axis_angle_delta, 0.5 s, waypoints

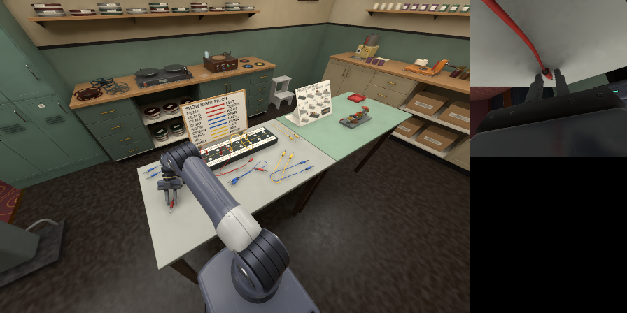R 525 181 18, -64 31 -71, -44 -90 0, 26. Base. Head -31 45. Camera 11 112 762, 60 -37 -71, -52 -85 0

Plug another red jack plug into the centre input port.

position: 0.1 0.0 -0.2; rotation: -0.02 -1.00 -0.08 0.1; gripper: 0.0
base: 0.0 0.0 0.0
